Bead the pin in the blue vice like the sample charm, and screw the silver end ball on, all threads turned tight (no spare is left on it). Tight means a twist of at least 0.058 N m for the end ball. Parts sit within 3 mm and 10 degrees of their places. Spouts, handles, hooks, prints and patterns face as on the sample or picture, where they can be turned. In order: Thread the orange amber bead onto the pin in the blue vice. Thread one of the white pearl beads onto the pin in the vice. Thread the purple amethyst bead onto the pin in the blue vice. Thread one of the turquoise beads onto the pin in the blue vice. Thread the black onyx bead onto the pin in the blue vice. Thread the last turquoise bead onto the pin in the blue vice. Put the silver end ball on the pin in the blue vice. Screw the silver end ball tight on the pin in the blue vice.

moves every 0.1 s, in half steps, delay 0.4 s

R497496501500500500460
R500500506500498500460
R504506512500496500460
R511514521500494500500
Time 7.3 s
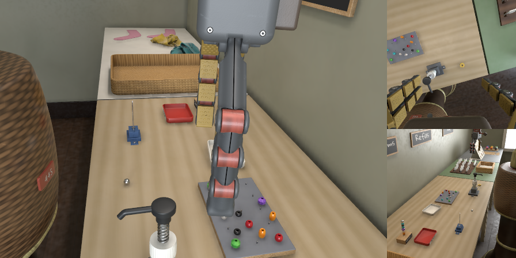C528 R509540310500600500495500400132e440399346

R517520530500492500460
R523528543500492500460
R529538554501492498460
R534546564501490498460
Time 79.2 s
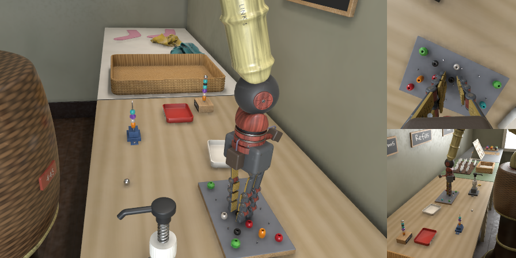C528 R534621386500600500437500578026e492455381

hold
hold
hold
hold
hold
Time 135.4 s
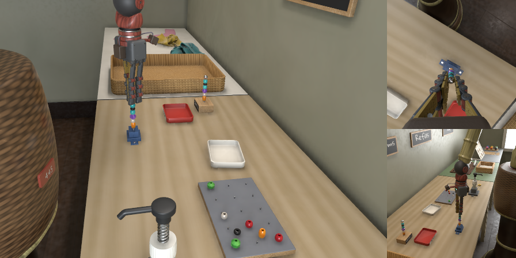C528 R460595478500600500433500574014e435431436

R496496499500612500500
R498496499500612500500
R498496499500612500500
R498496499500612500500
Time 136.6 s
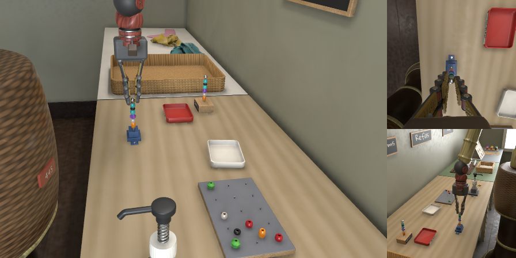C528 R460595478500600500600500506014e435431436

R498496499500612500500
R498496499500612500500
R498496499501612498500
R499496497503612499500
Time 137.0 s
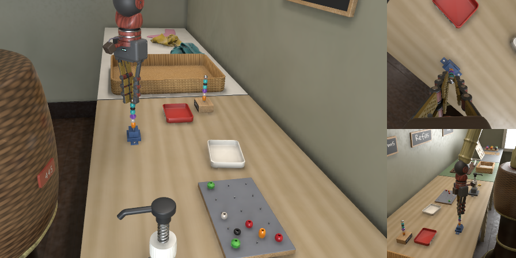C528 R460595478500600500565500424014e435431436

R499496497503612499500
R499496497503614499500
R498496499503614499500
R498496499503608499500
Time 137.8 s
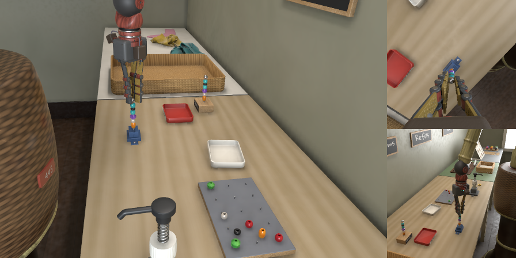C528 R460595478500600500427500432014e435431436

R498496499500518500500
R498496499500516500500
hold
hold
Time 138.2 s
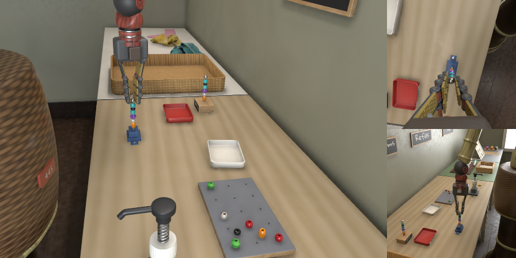C528 R460595478500600500407500464014e435431436

hold
R499496497503500499510
hold
hold
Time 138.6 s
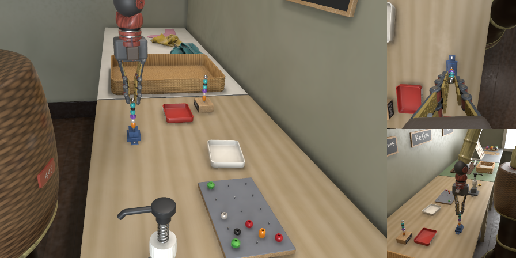C528 R460595478500600499405500470014e435432436

R498496499500502500500
hold
hold
R497492497500500500525
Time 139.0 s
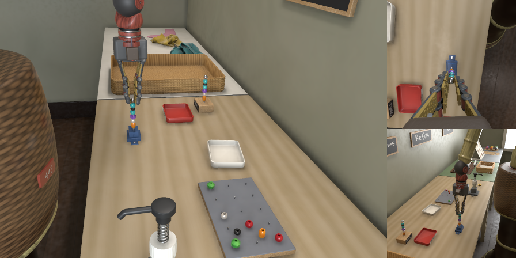C528 R460595478500600500405500470017e435431436

R497484497
R499472497
R499458497
R499444497
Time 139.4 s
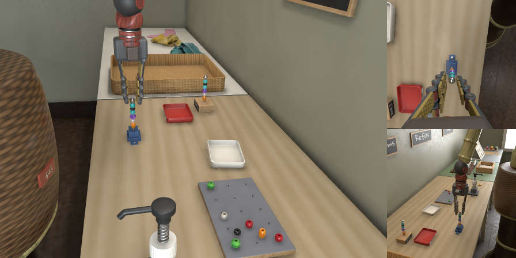C528 R460594478500600500404500471028e435431436

R497434497
R497434497
R498438499
R498452499
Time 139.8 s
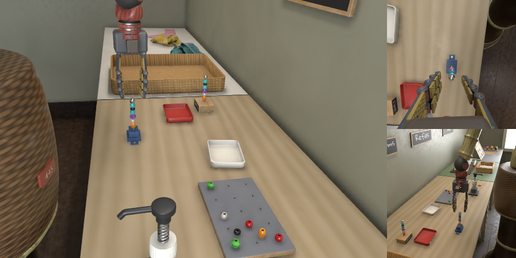C528 R460585478500600500404500471049e433425432

R498466499
R497480497
hold
hold
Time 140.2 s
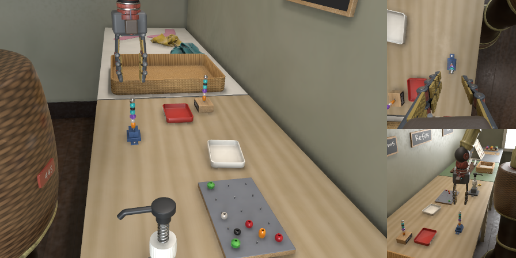C528 R460574478500600500404500471049e430418426

hold
hold
hold
hold
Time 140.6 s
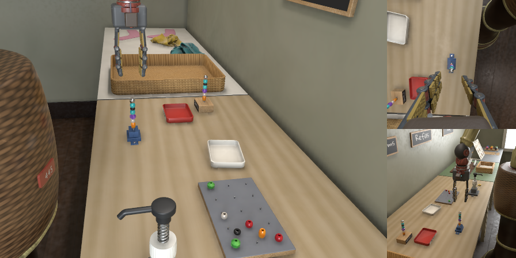C528 R460572478500600500404500471049e429416425

hold
hold
hold
hold
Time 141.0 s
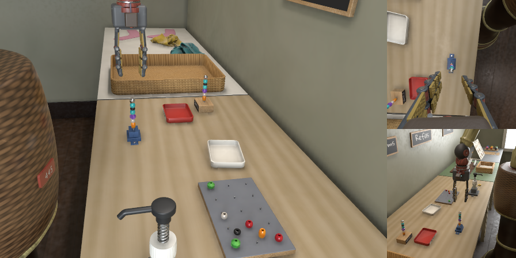C528 R460572478500600500404500471049e429416425

hold
hold
hold
hold
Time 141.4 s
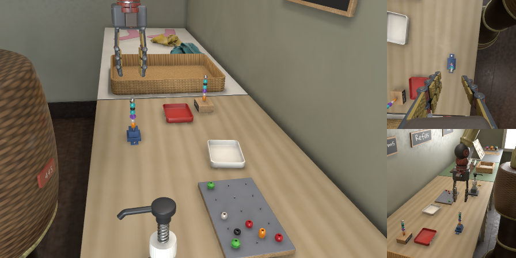C528 R460572478500600500404500471049e429416425

done
